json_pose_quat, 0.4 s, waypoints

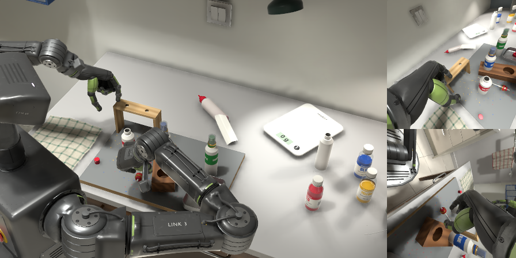R 351 -23 91, 49 11 -86, -51 84 -18, 19, tips 15 23 124, 15 70 125, 6 43 74, -10 40 66, -21 39 60. L 420 189 178, -3 -34 -94, -100 9 0, 32, tips 15 -14 124, 15 -80 125, 7 -43 74, -10 -40 66, -22 -39 60. Base. Camera -291 -846 1187, 53 51 -67, 69 -72 0
{"right": {"position": [0.351, -0.023, 0.091], "rotation": [0.262, -0.284, 0.922, -0.020], "gripper": 0.019, "thumb": [0.015, 0.023, 0.124], "index": [0.015, 0.070, 0.125], "middle": [0.006, 0.043, 0.074], "ring": [-0.010, 0.040, 0.066], "little": [-0.021, 0.039, 0.060]}, "left": {"position": [0.420, 0.189, 0.178], "rotation": [0.128, 0.664, -0.727, 0.118], "gripper": 0.032, "thumb": [0.015, -0.014, 0.124], "index": [0.015, -0.080, 0.125], "middle": [0.007, -0.043, 0.074], "ring": [-0.010, -0.040, 0.066], "little": [-0.022, -0.039, 0.060]}, "base": [0.000, 0.000, 0.000]}

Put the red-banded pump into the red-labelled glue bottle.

{"right": {"position": [0.347, 0.002, 0.056], "rotation": [0.309, -0.286, 0.907, -0.017], "index": [0.015, 0.071, 0.125]}, "left": {"position": [0.420, 0.188, 0.178], "gripper": 0.033, "index": [0.015, -0.079, 0.125], "little": [-0.021, -0.039, 0.059]}}
